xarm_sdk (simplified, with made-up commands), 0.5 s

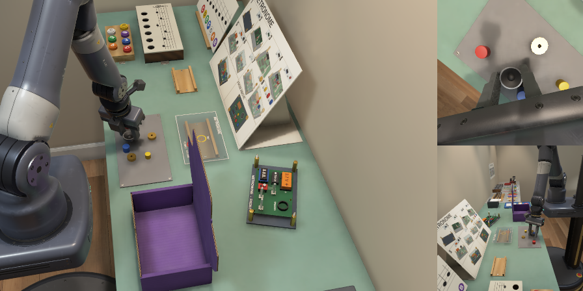R 284 337 33, 14 22 -97, 84 -55 0, 34. Base. Camera 290 -728 1054, 16 68 -71, 98 -21 3
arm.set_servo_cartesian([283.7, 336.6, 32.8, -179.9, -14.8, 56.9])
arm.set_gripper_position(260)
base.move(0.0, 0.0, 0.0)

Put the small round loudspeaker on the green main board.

arm.set_servo_cartesian([375.3, 323.7, 82.0, -179.8, -14.9, 44.8])
arm.set_gripper_position(2)
base.move(0.1, 0.0, 0.0)
